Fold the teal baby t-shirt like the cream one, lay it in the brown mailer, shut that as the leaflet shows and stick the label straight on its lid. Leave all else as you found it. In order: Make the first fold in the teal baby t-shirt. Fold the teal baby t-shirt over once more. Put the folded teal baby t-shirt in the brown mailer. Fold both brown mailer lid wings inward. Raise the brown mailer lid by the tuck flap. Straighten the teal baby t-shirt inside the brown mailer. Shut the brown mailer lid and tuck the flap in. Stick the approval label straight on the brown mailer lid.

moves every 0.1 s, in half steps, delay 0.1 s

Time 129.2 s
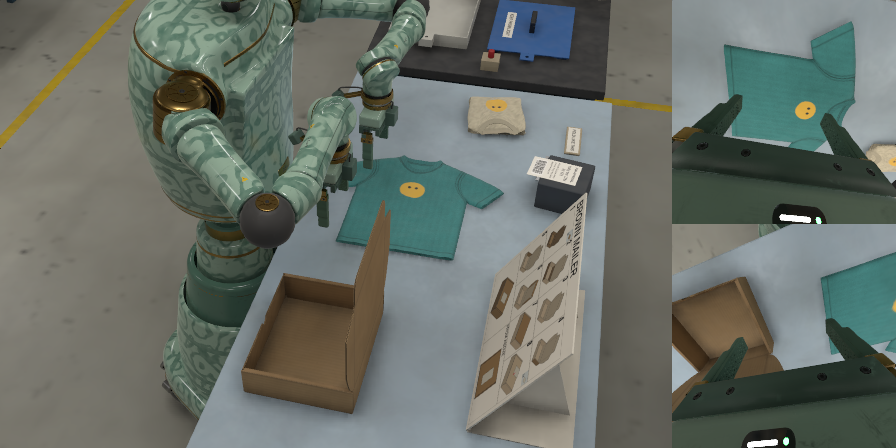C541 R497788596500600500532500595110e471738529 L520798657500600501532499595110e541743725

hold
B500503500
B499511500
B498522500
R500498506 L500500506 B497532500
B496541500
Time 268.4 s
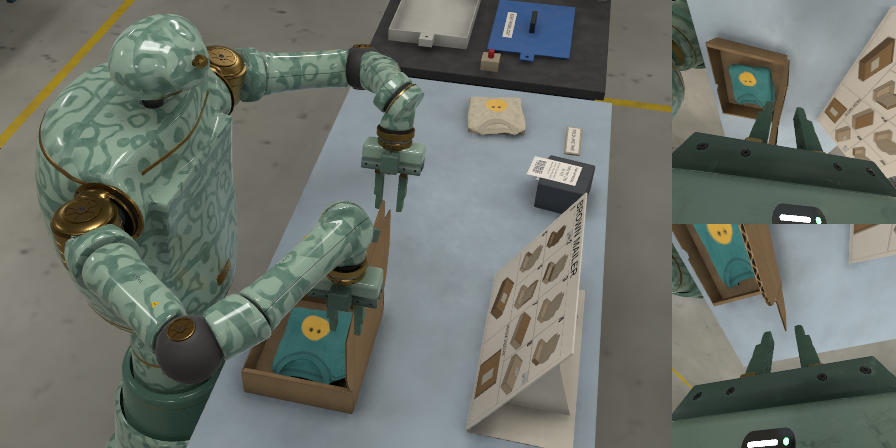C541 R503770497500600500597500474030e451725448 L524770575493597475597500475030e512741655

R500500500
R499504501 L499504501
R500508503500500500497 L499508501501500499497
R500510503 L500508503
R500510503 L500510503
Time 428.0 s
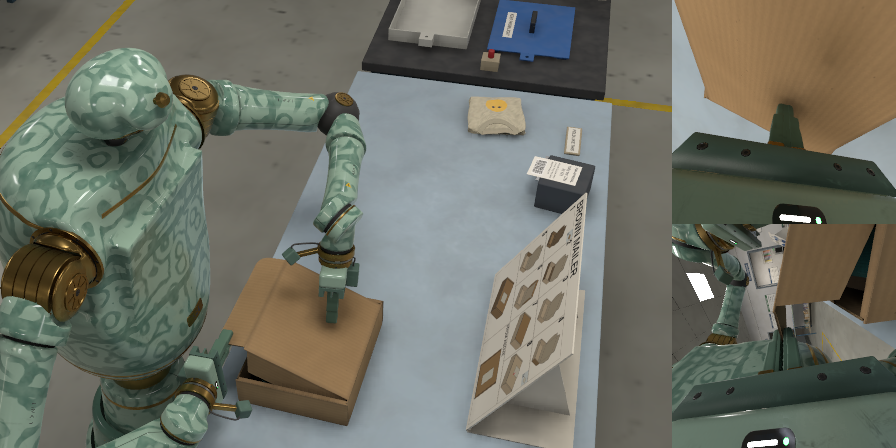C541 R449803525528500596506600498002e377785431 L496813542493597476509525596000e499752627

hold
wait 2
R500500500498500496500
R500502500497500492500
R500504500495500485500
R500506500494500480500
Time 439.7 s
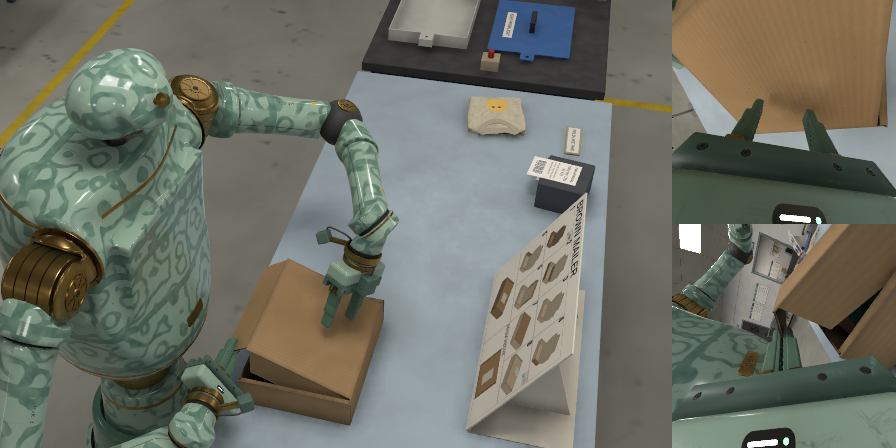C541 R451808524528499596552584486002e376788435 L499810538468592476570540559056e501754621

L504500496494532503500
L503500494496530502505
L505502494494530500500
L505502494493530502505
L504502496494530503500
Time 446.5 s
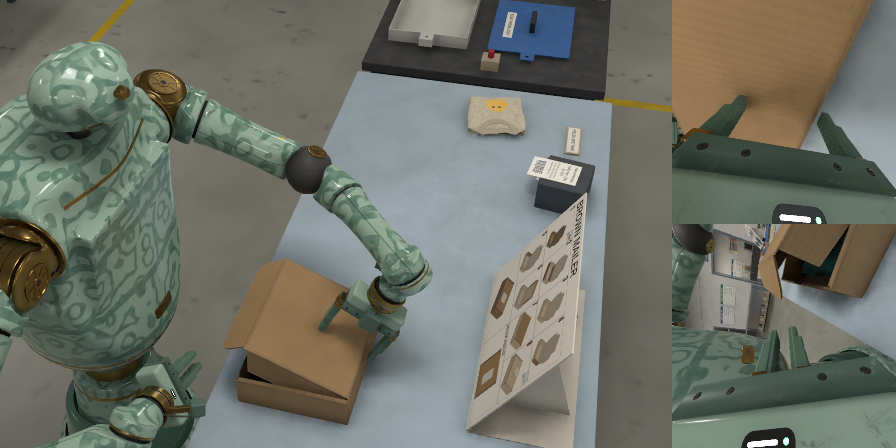C541 R434808514532526591535586463014e359772426 L503819533450587500584548475100e486757588

hold
R500500506499500501497 L499498501500500500500
R502500510496502504496
R502502518492502509500 L500500500
R501504525488502513500
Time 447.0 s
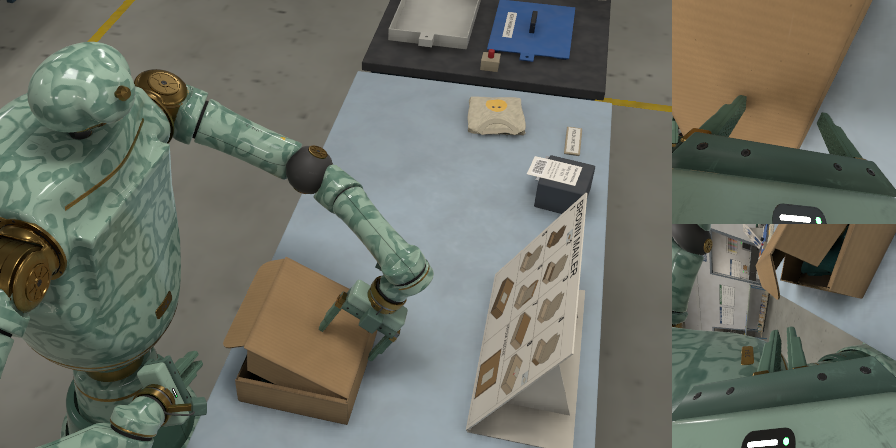C541 R434809515532529590533586461010e361772425 L503819533450587500584548475100e486757588

R502504532486502517500
R504502537484504520500
R506502541482506522500
R507504542479506522503
R507506539478506523500
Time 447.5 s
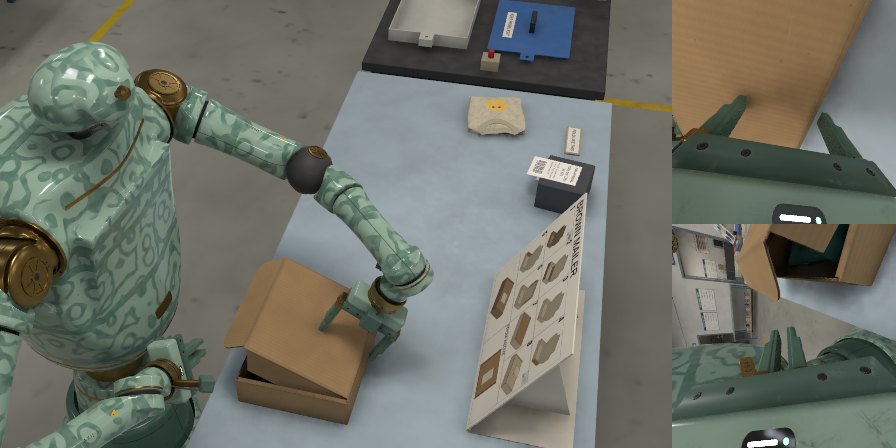C541 R435810525528546584518584448010e372777427 L503819533450587500584548475100e486757588

R508504538478506523495
R508504535481506523500
R508502532482506519500
R508502527482504516500
R508502524481504515500
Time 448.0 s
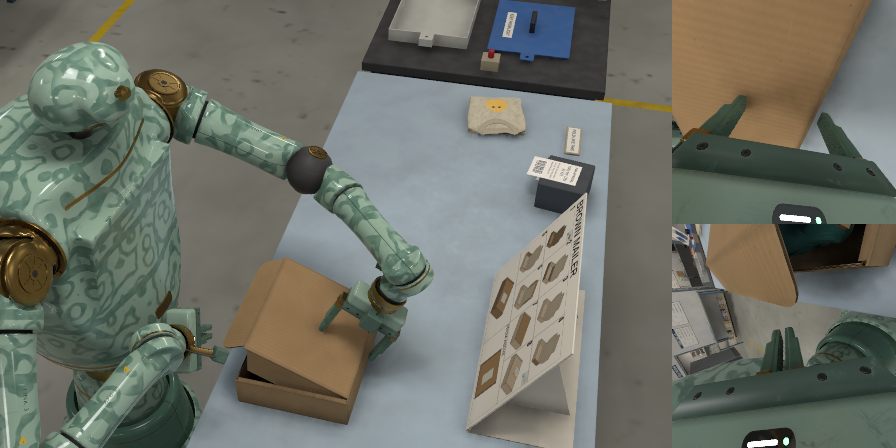C541 R437811535521565573499575434005e386787437 L503819533450587500584548475100e486757588

R508502524479504513500
R508502524479502513504
R508502524479502513504
R506502522479502513500
R506502522481502512500
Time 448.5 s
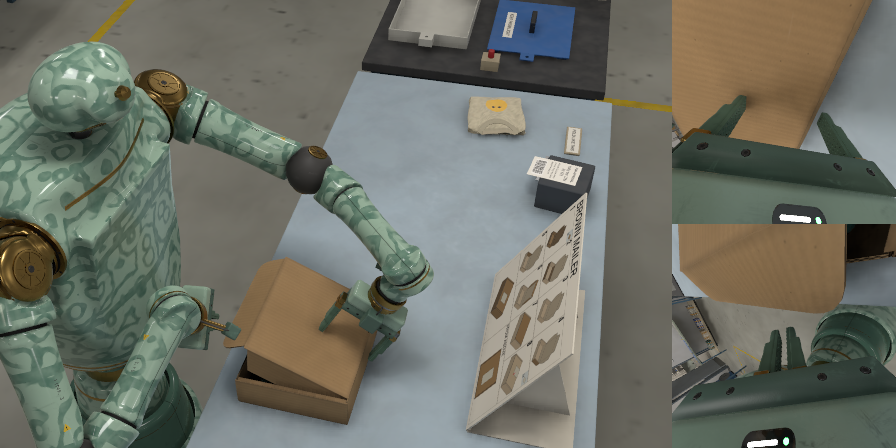C541 R440812541514580559489560421009e405789447 L503819533450587500584548475100e486757588

R506500522481502512497e576480536
R508500521482502513500e582468530
R508500518482502513497e577462529
R506500517482502513500e569462529
R505500515482502510500e562460531
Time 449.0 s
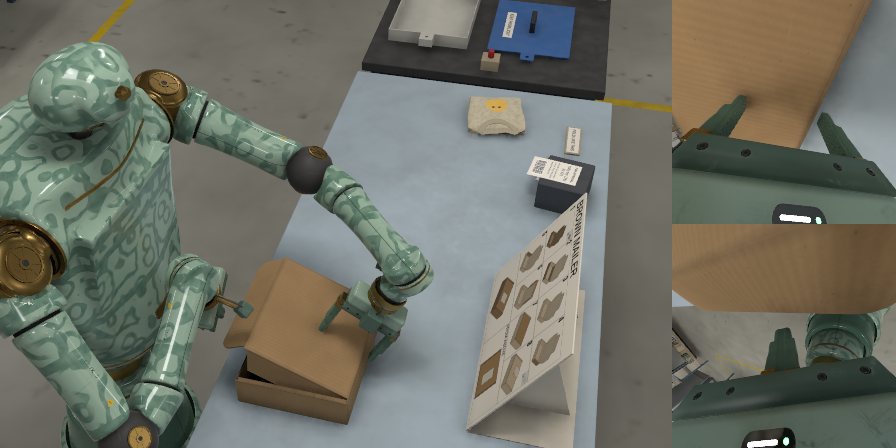C541 R442812546505590543481544412000e424781456 L504819533450587500584548475100e486757588

R503500511485502510500e552466527
R503500508486502509500e543470527
R504498507485502505500e538470527
R506498505484502499500e536468526
R506500505484502499500e533468526
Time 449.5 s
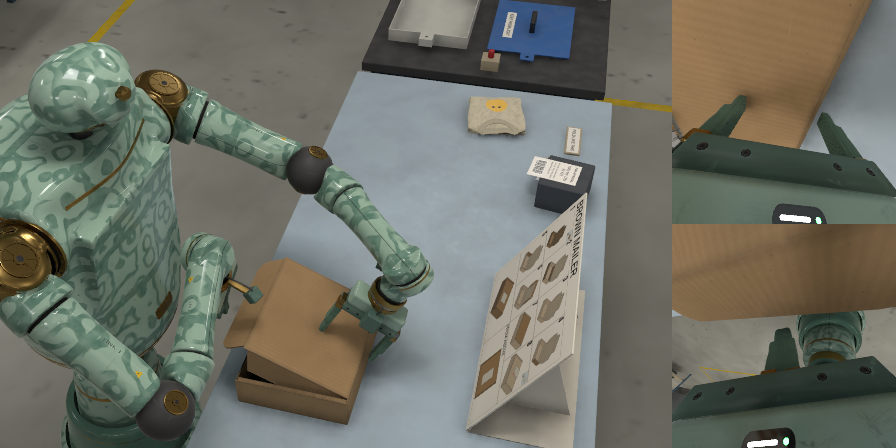C541 R443812549500596529476528407000e436772463 L504819533450587500584548475100e486757588

R509500503484504499500e533468526
R509498503484504496500e531466526
R509498503486502498500e528468526
R509498503487502499500e523470522
R507500501490502499500e519474521
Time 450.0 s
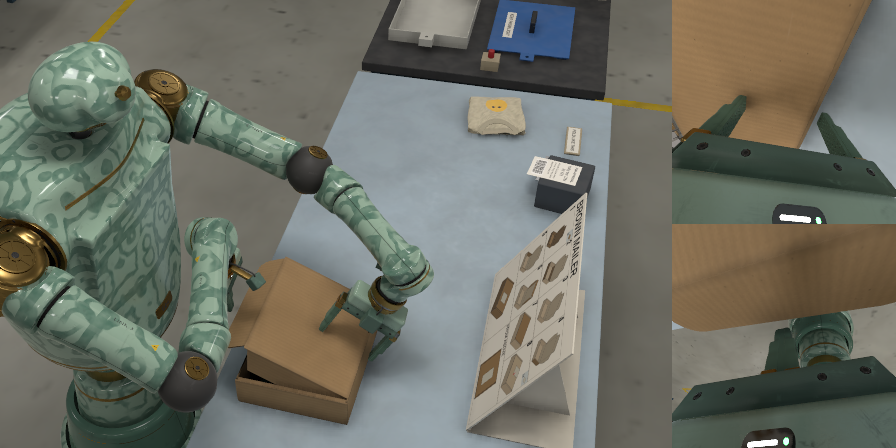C541 R446813549502599515474515405000e444764469 L503819533450587500584548475100e486757588

R504500501493500499500
R503500500494500500500e512482508
Re507486504
hold
hold
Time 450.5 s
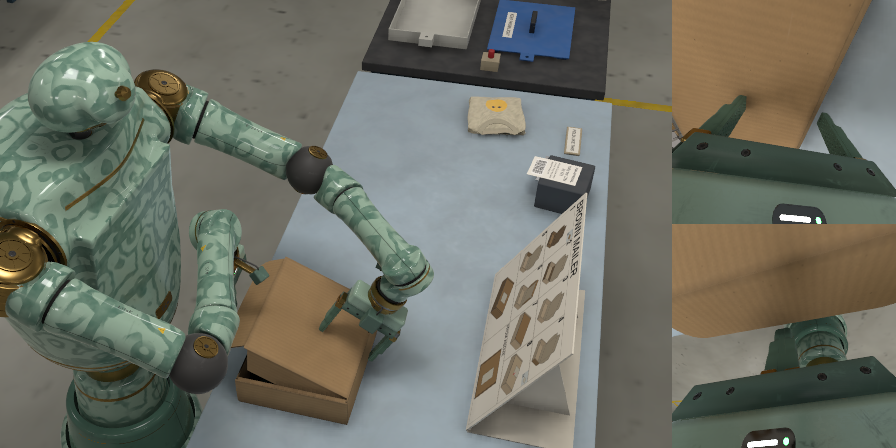C541 R447813549502599510474510404000e446760472 L504819533450587500584548475100e486757588

hold
R501498499
R506498497
R508498497e506488497
R511498497500500497500e507482496
R511498497e506484497
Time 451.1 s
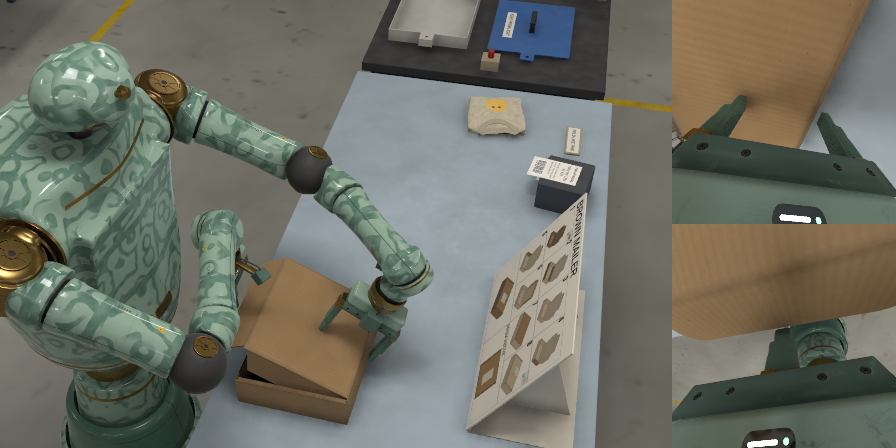C541 R448813549503599510474510404000e447758471 L504819533450587500584548475100e486757588

R508498497500500500500e503488497
R508502497
R510506498
R507508498
R507506498
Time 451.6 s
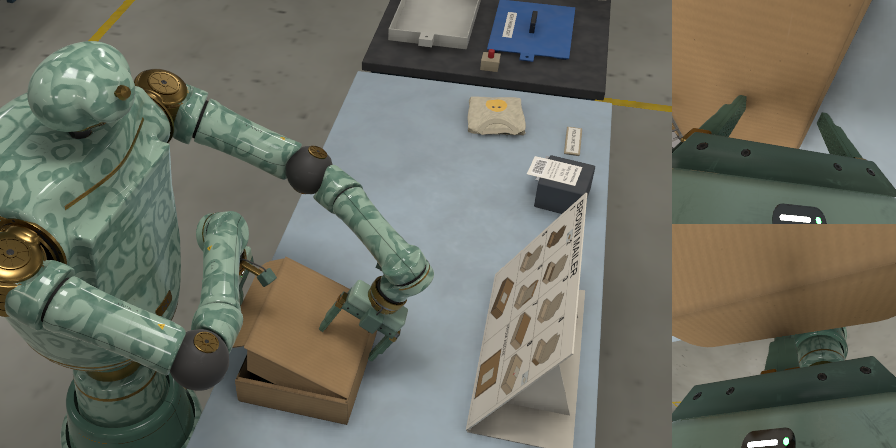C541 R451813548503599510474510404000e447757470 L504819533450587500584548475100e486757588

R508508497
R507510498
R507510498
R507508498
R508508497
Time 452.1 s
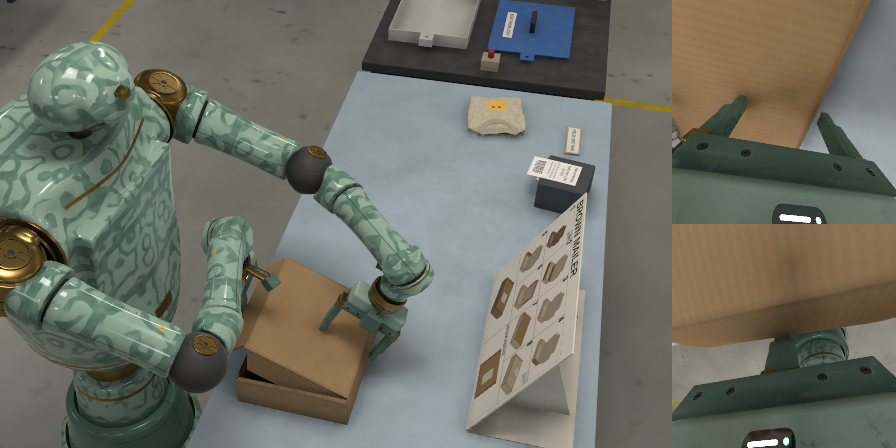C541 R452816547503599510474511404000e447758470 L504819533450587500584548475100e486757588

R510506498
R510506498
R510506498
R508506497
R510506495
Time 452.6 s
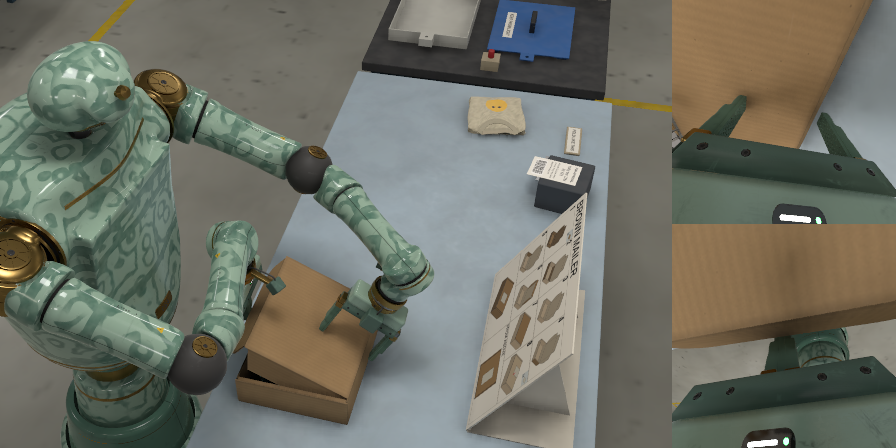C541 R455818547503599510474511404000e446759470 L504819533450587500584548475100e486757588

R510506495
R511506497
R511504497
R511504497
R513502495
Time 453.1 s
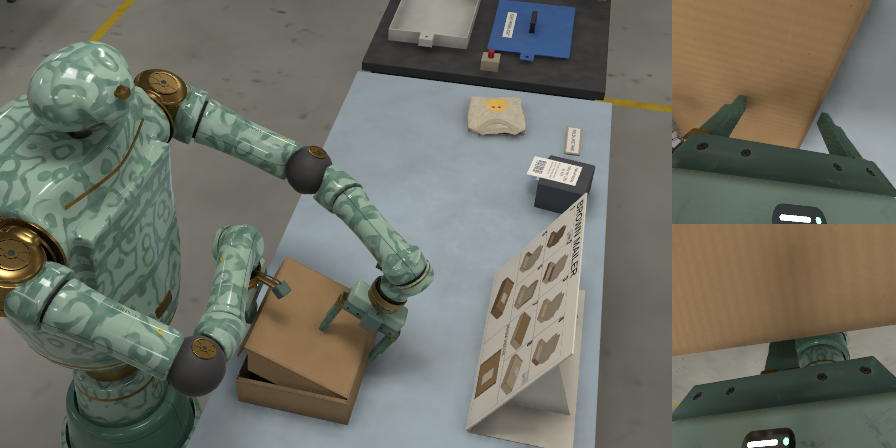C541 R457819546503599510474511404000e446759469 L504819533450587500584548475100e486757588

R513502495
R513502495
R513502495
R513500495
R513500495
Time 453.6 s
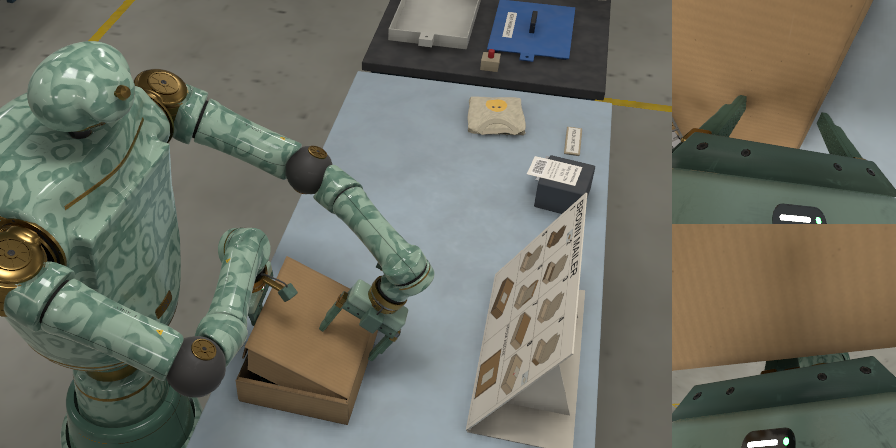C541 R460820545503599510474511404000e446759469 L504818533450587500584548475100e486757588

hold
hold
hold
hold
L497502500498500496500
R501498501 L497504500498500493500
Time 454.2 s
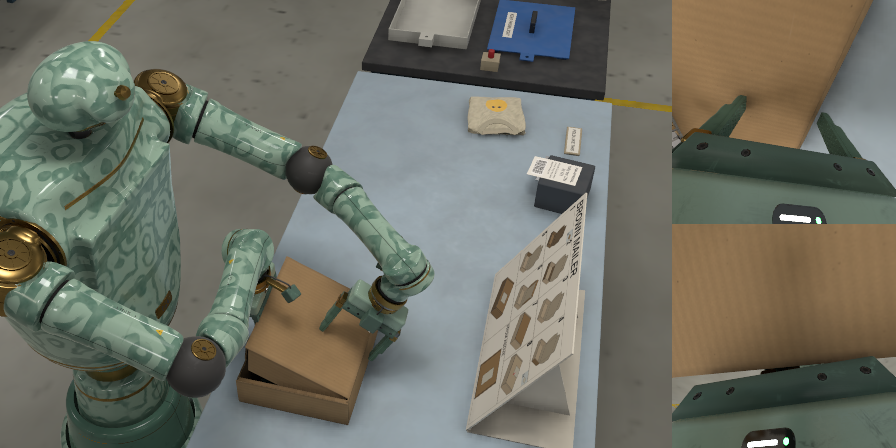C541 R461820545503599510474510404000e446759469 L504818533450587500584548475100e486757588

L497504500498500493500
R499498501 L496506502498500493500
L496508502497500492500
R497498500 L496508502497500492500
L497508500497500492500
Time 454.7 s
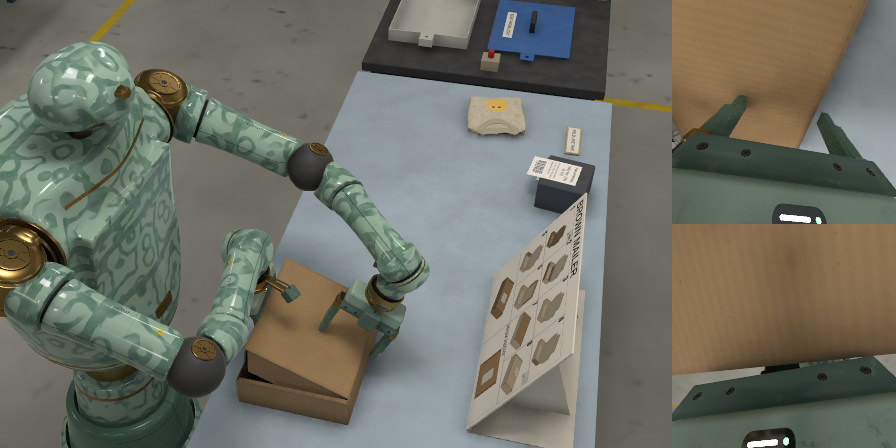C541 R461821545503599510474510404000e446759469 L503819533455589499586543474100e487758592

R499498501 L499508501498500490500
R499496501 L499508501498498490500
R499496501 L499508501498500490500
L497508500497500492500
R497498500 L499510501497500492500
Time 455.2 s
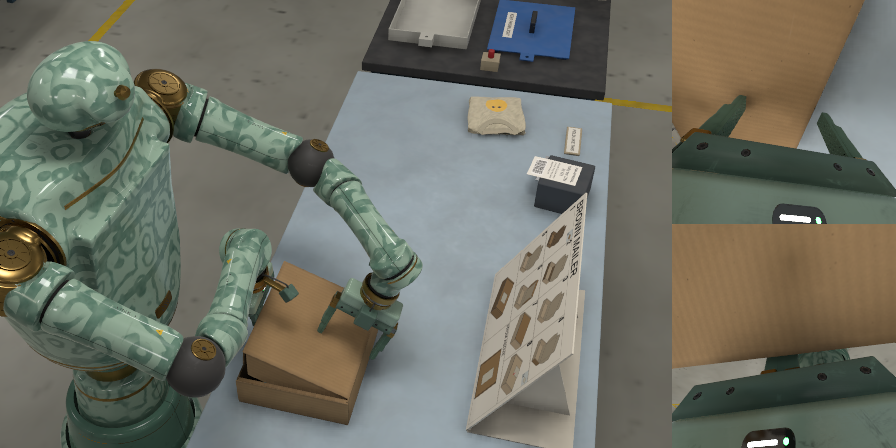C541 R460821546503599510474510404000e446759469 L503819533461592497589537473100e487758595

R497498500 L499508501497500492500
R497498500 L499506501498500490500
L500502500498498490500
R496500502 L499504501497498492500
R493498502 L497506500497500492500
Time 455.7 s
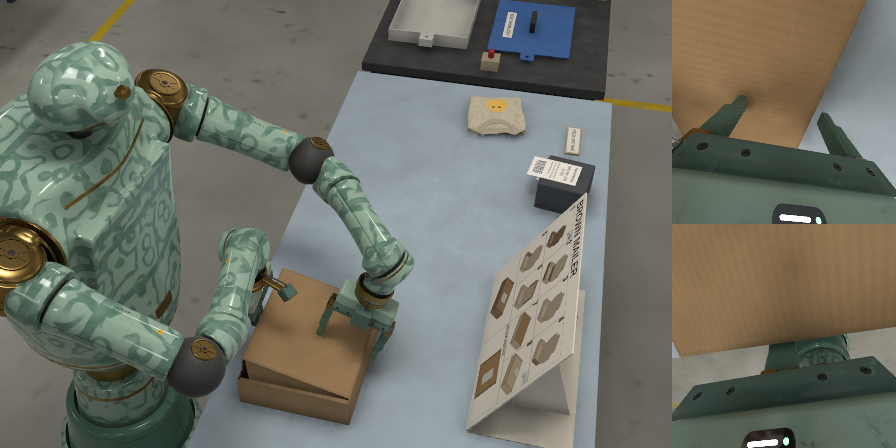C541 R459820546503599510474511404000e446759469 L503820533467594495591530473100e487759599

R490498502 L497506500498500493500
R492498503 L500504500498500493500
R492498503 L500504500497500492500
R490496502 L500504500497500492500
R490494502 L499504501498500493500
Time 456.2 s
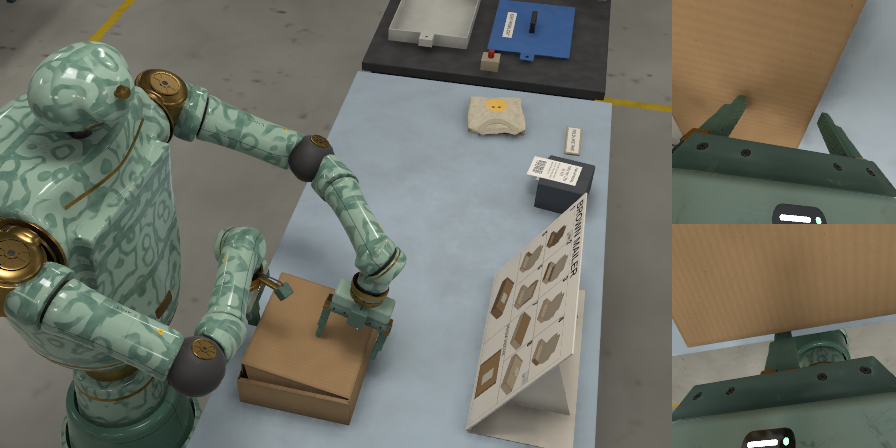C541 R457820546503599510474511404000e446759469 L503821533473596493593524472100e486760601

R490492502 L500504500498500493500
R492492503 L500504500498500490500
R492494503 L500504500498498490500
R492494503 L500504500497498492500
R490494502 L500504500498500493500
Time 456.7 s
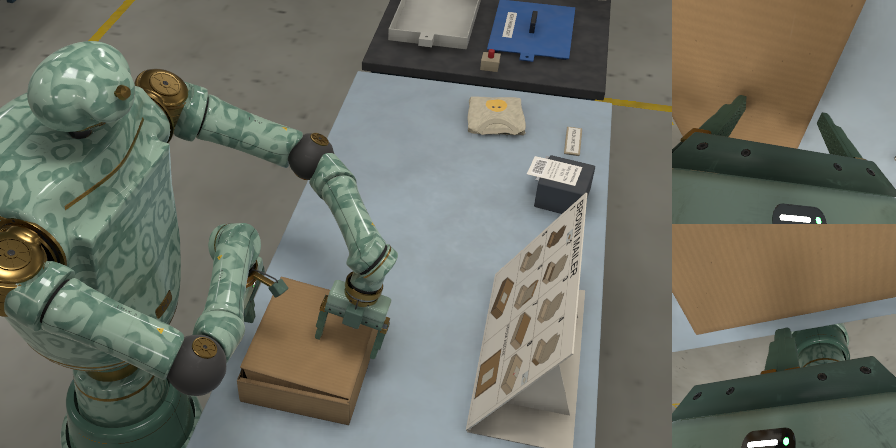C541 R455818547503599510474511404000e446759470 L503821533479598492594518472100e486761604

R490494502 L500504500498500493500
R493494502 L500504500498500493500
R496496502
hold
hold
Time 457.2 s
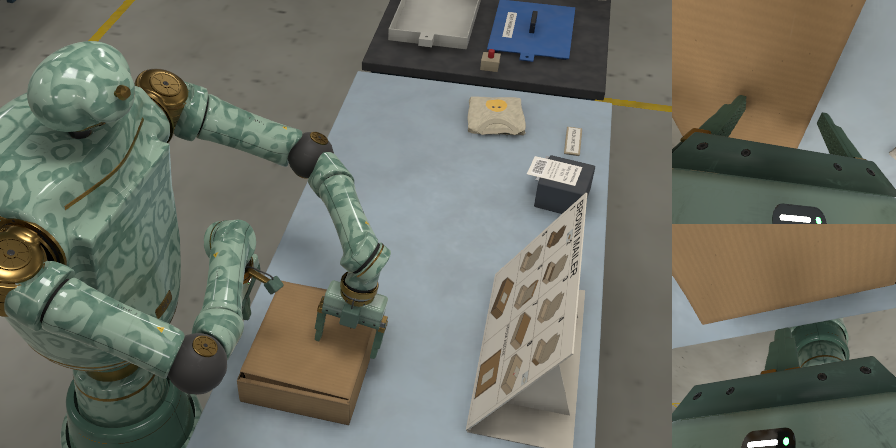C541 R453817547503599510474511404000e446758470 L503822533484598491595513472100e486761605

hold
R499498501 L500502500498500496500
L500504500
L500504500497498494500
R500500500 L500504500498498493500
L500502500498500493500
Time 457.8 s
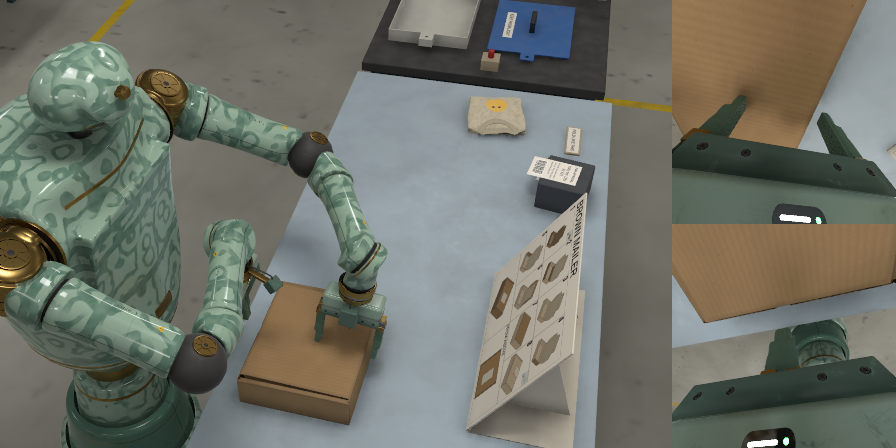C541 R453817547503599510474511404000e446758470 L503822533487599490595510472100e486762606

L500502500
L500502500498500496500
L501504501
L501502501498500496500
L501502501500500494500
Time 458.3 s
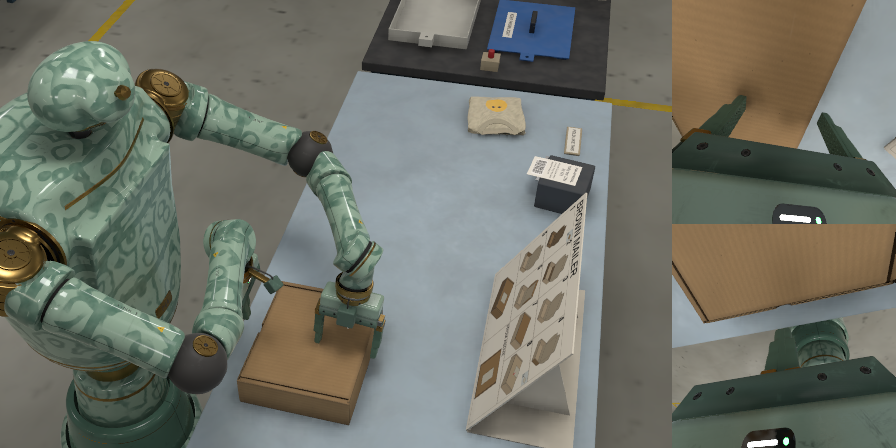C541 R453817547503599510474511404000e446758470 L503822533490599489596506471100e485762607

L501502501500498494500
hold
L500502500498500496500
hold
L500504500498500496500
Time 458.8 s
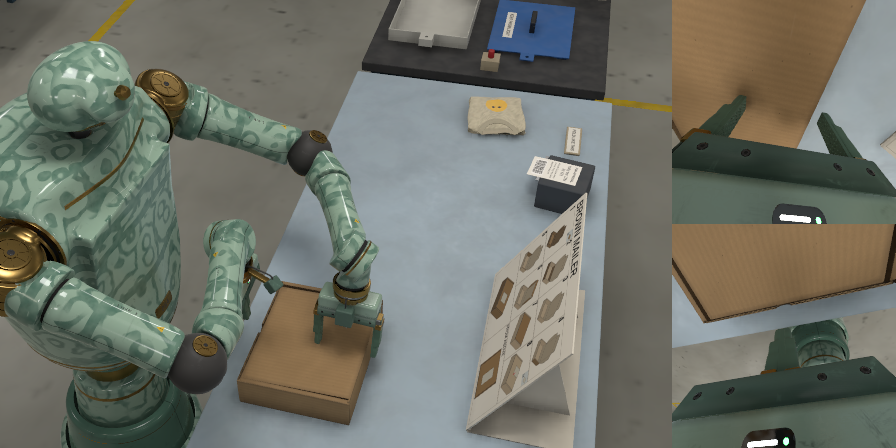C541 R453817547503599510474511404000e446758470 L503822533493599488596503472100e485762608

hold
L501506501498500496500
hold
hold
R498492496 L501500501501500496500
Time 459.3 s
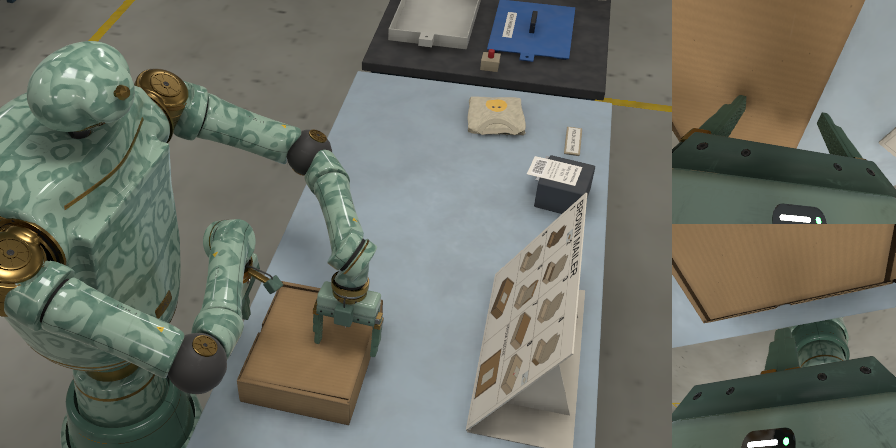C541 R453817547503599510474511404000e446758470 L503822533494599487596502471100e485762609

R498484490 L501492501500500494500
R498474482 L504478501498500493500
R495468476 L504466501498500493497
R491468472 L504464501500500494500
R492470468 L503468503500500494494
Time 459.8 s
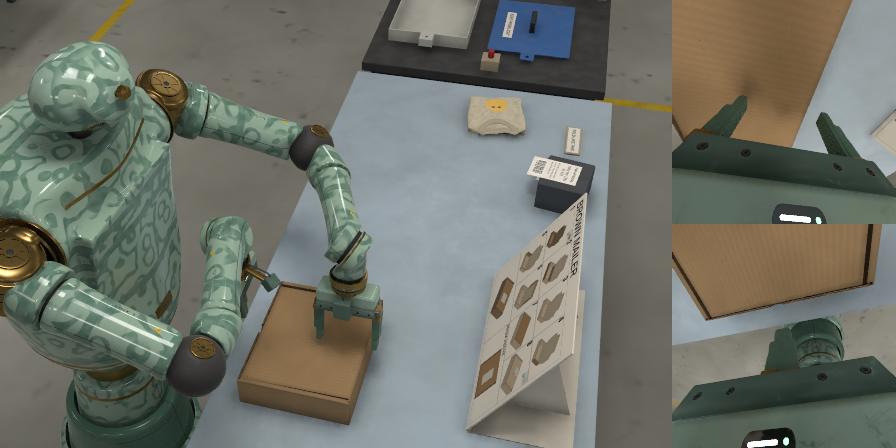C541 R452810542503599510474511404000e446754465 L504816534499599487596497472097e486760610

R495476462 L506472505498500490500
R496480455499500499500 L512478508498500487493
R495482444 L516480512498502482500
R498482432497500497500 L520480516498502476493
R499484425496500496500 L525480520498500473500
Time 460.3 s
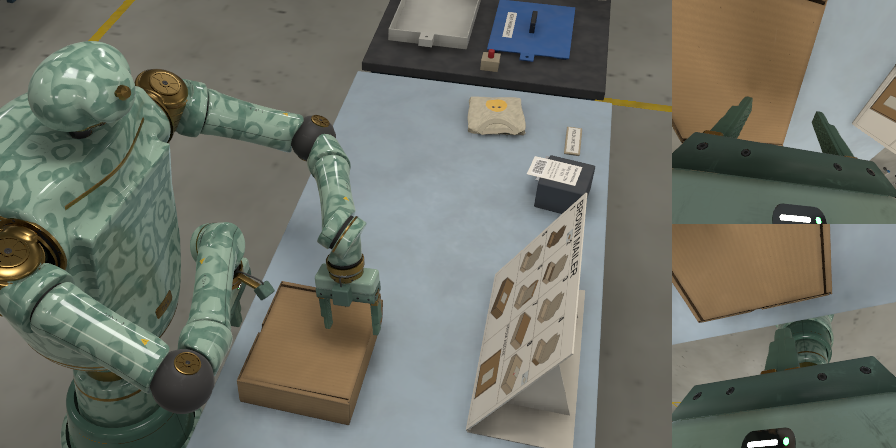C541 R451805529505599510474510404000e442749452 L507810536513598485594483471078e487757615

R499484419496500496500 L528480523496500472493
R499486417496500496500 L529480525496502469500
R502486416496500496500 L529480525498502468493
R500488421496500496500 L529482525496502469500
R501490426496502496500 L528484523496500472493
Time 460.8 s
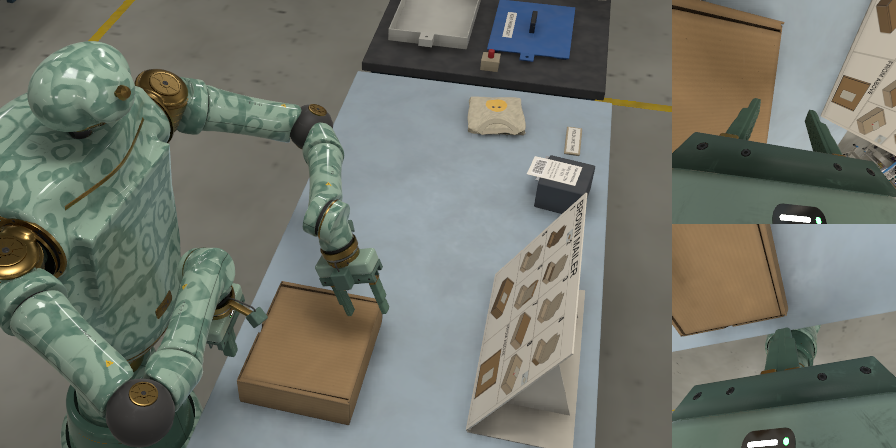C541 R451801507509599507474509404000e430743433 L515805542540590482585457471064e485757624

R501492435496502496500 L525486520496500475500
R500492445496500496500 L519488518498500479494
R502494460 L515492514499500483500
R501496476 L509494508500500489500
R500498489
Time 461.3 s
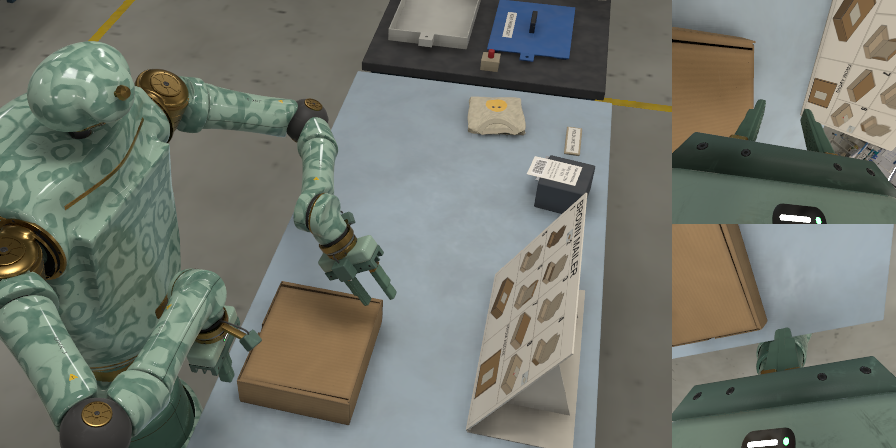C541 R452799494512599504474507404000e420739425 L520803546555581480576442471051e483757629

L501498501
hold
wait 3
B500501500
B500506500
B500513500
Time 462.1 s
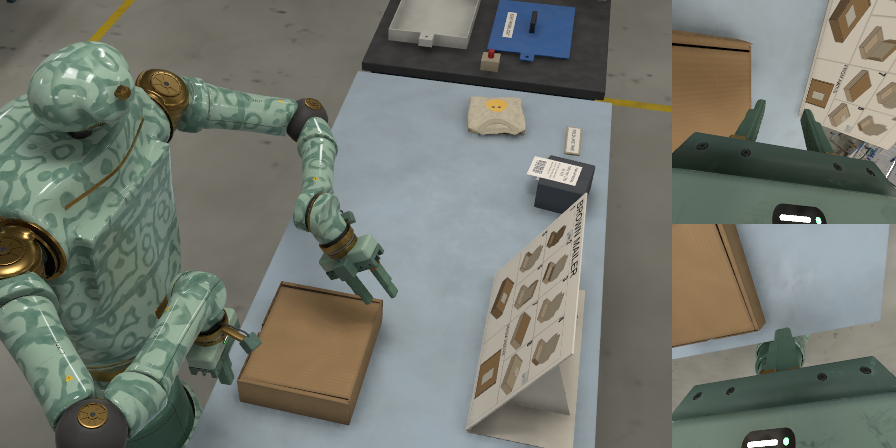C541 R452799494512599504474507404000e420739425 L520802547555581480576442471051e483757630

R500498503 B501520500
B501526501
B501532501
B502538500
B502543500
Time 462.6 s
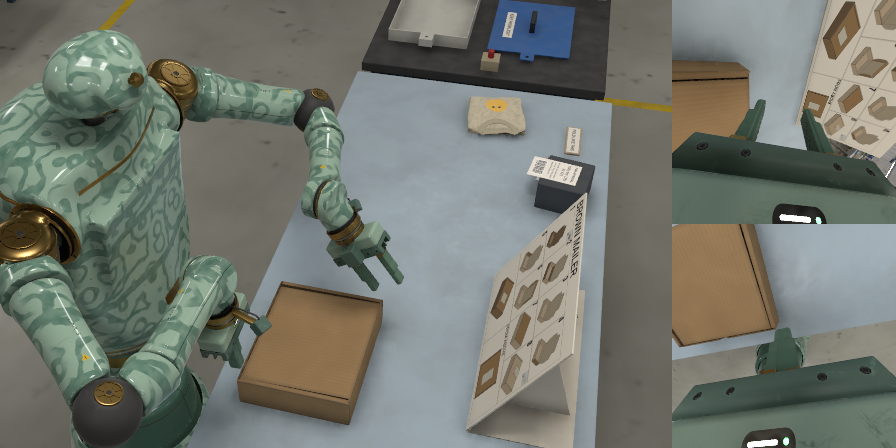C541 R456799506512599504474507404000e425739439 L525802559555581480576442471051e488757644

B502547501
B502552501
B502556500
B502559500
B503561501
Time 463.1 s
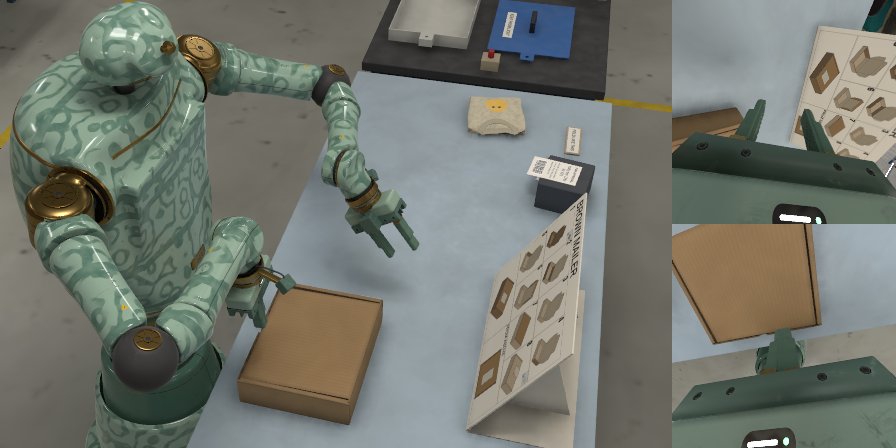C541 R466799532512599504474507404000e435739466 L535802585555581480576442472051e498757671

B503562501
B502563501
B502563501
B503563501
B503562501
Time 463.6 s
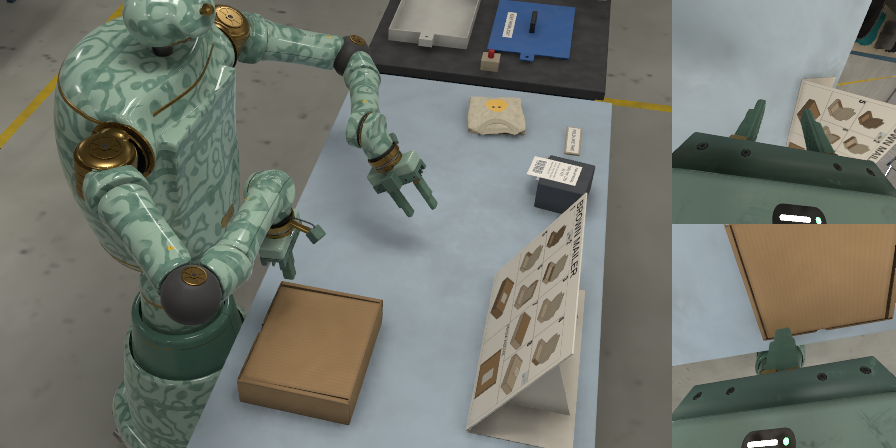C541 R478799564512599504474507404000e448739497 L546802617555581480576441472051e510757703

B502560501
B502556500
B502553500
B502549501
B502544501
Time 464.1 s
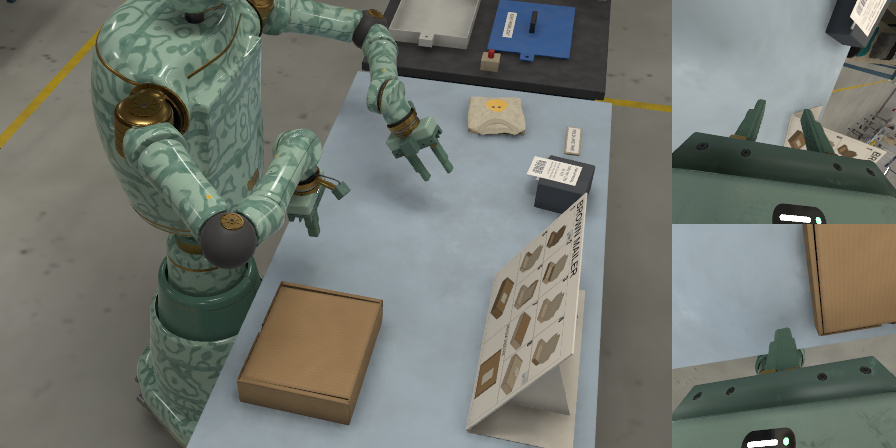C541 R489799593511599504475507404000e458739525 L557802646555581481576441472051e520757731

B502539500
B501534500
B501527500
B501521501
B501515500
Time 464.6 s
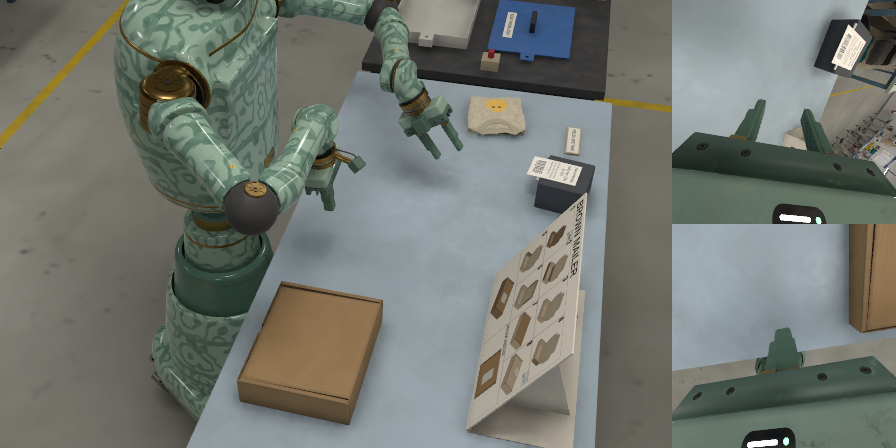C541 R495799610511599504475507403000e464739541 L563802664555581480576441472051e525757747

B500508500
hold
hold
hold
hold
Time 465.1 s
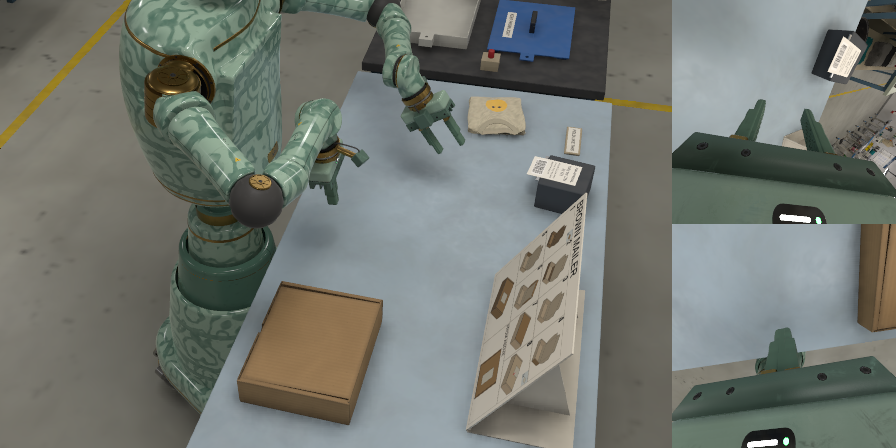C541 R496799613512599504475507403000e465739543 L564802666555581481576441472051e526757748

hold
hold
hold
L506502503498500496497
L516506507497500492495
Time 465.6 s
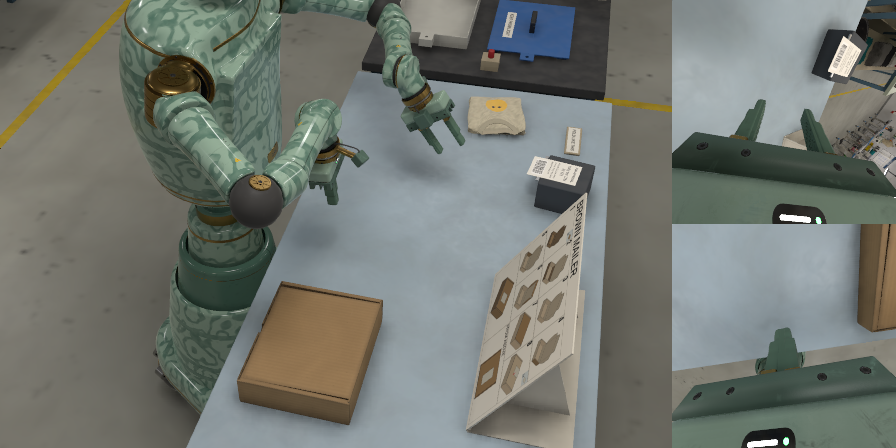C541 R496799613511599504475507403000e465739543 L564802666555581481576441472050e526758749

L527512512494502486500
L537516513491502480500
L547518517491502475500
L556522519489502471495
L560524521486502468500
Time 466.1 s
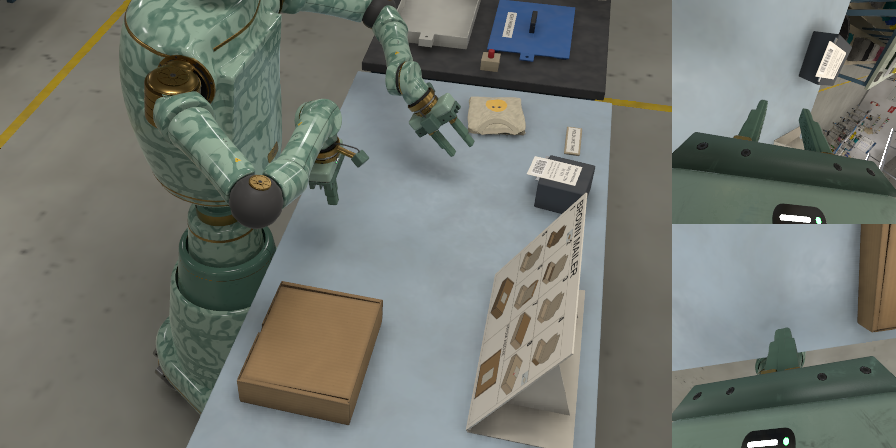C541 R496799613511599504475507403000e465739543 L574806669568569475565428476041e522761754

L563524521488502466500
L560522518488502466500
L557520515488502469495
L551518513488502472500
L546516507489502476500
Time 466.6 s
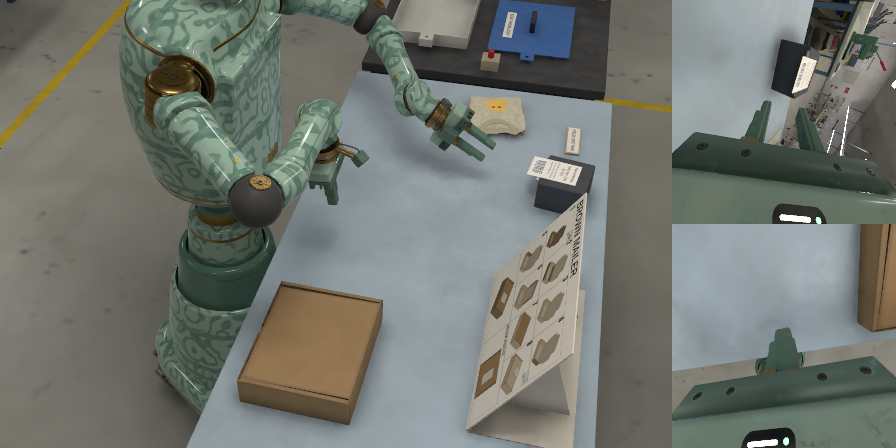C541 R496799613511599504475507403000e465739543 L591813674583544467541410484036e517768755

L538514503492502479500
L535512500494502483497
L537510499494502483500
L535510497492502485500
L535510497494500486500e500518470
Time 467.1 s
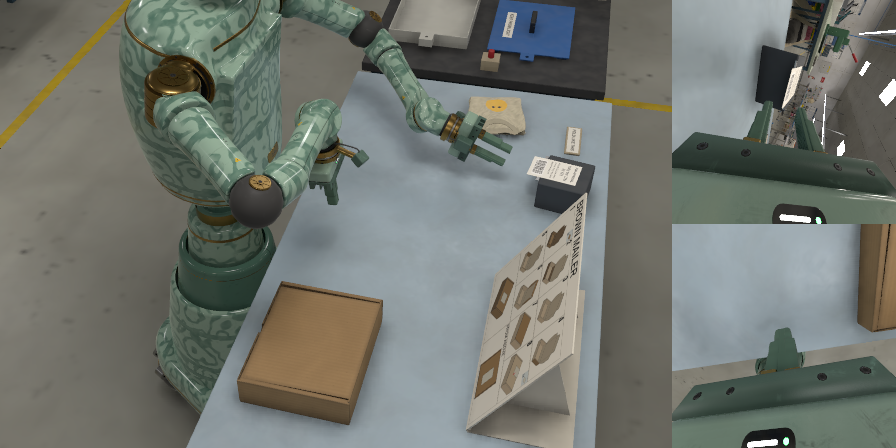C541 R496799613511599504475507403000e465739543 L601816674589527462524404490033e515775749

L531510496495500487497e503514467
L528506496495500487500
L524506498495500490500
L516504498497500494500
L510502498498500496500
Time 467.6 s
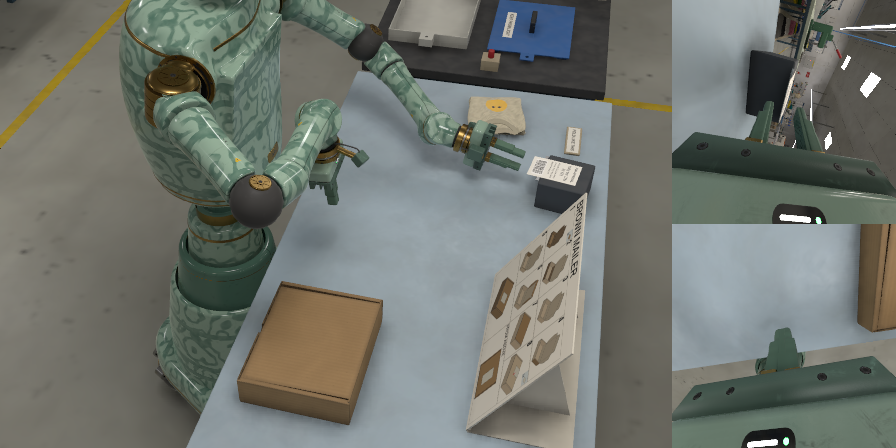C541 R496799613511599504475507403000e465739543 L609819673591515461514401494030e516778742

hold
L500500500
hold
hold
L504498498500500500495
L508498497500500500493
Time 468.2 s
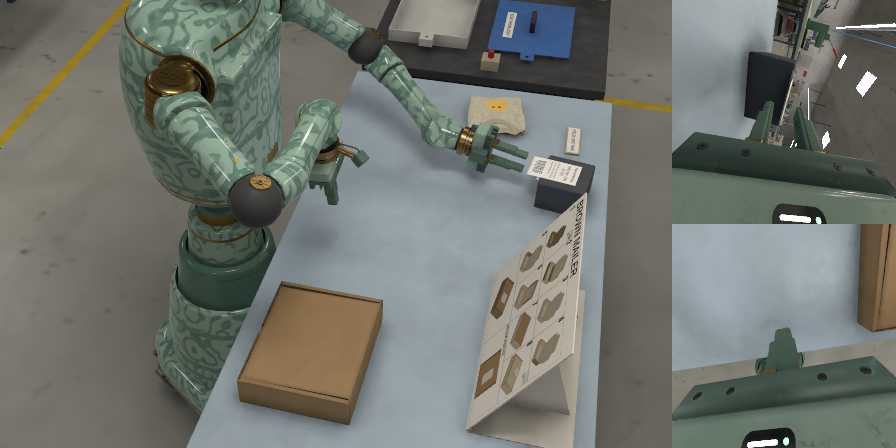C541 R496799613511599504475507403000e465739543 L610819673591514461513401495030e516778741

L515498492
L520500491500500500497
L521500489
L521498492500500500496
L517498491
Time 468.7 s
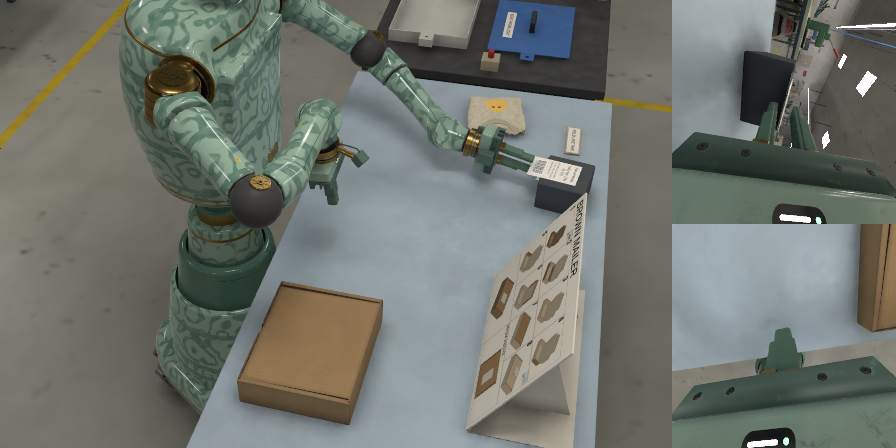C541 R496799613511599504475507403000e465739543 L615819671591514461513401495016e518778735

L513500495
hold
hold
hold
L500498500500500500494
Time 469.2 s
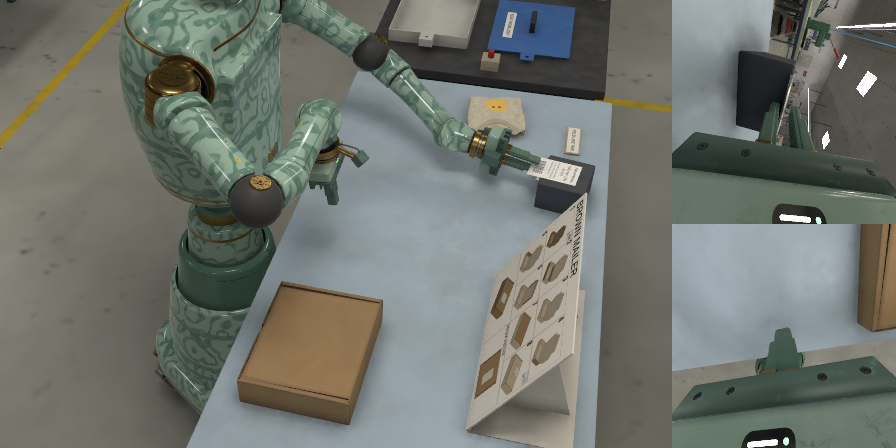C541 R496799613511599504475507403000e465739543 L617819670591514461513401495016e518777733

hold
hold
hold
L499500501500500500497
hold
L499500501500500500497
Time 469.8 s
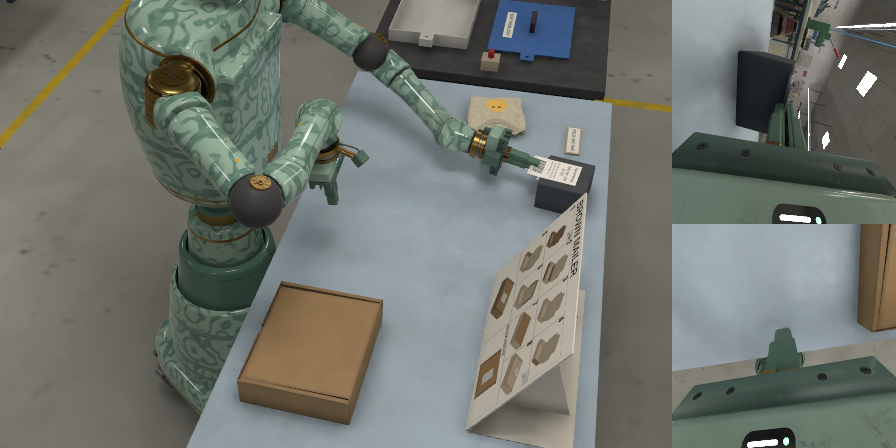C541 R496799613511599504475507403000e465739543 L618819670591514461513401495002e518777732

hold
hold
hold
hold
hold
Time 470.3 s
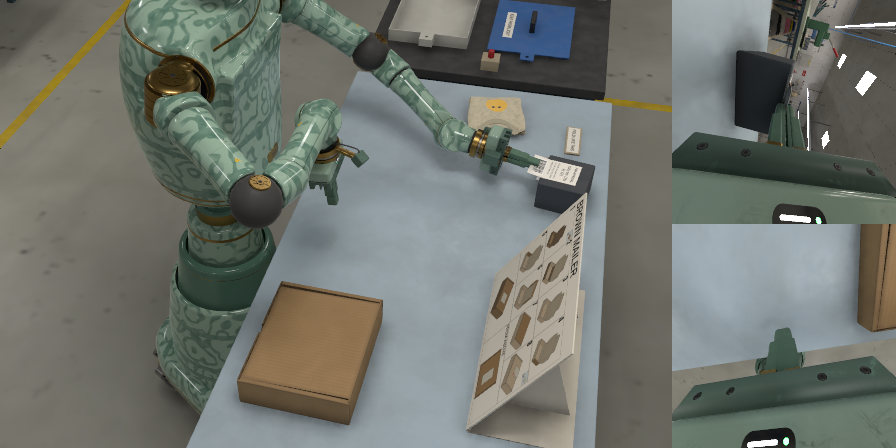C541 R496799613511599504475507403000e465739543 L618818670591513461512401495000e518777732

hold
hold
L499502501502500507500
L500500500505500515500
L500498500508500521500
L501496499509502522500
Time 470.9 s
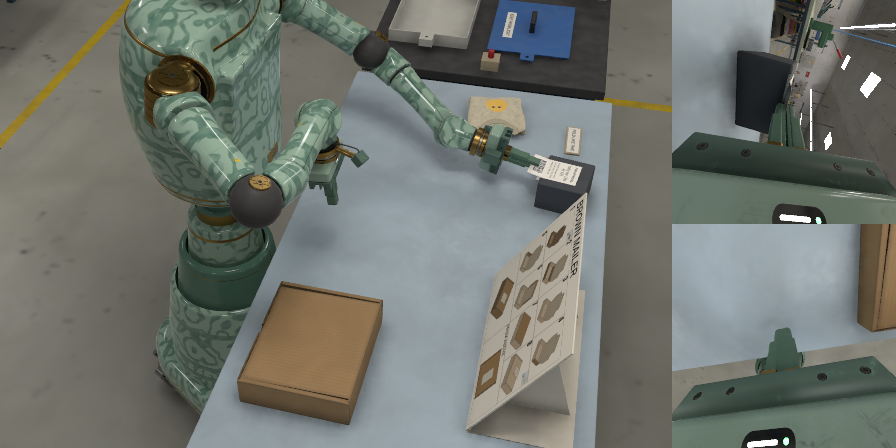C541 R496799613512599504475507403000e465739543 L618818670590520462519402492000e520775735

L501494499508502521500
L503494497506500517500
L503492497506500514500
L503490497505500513500
L501488499503500511500
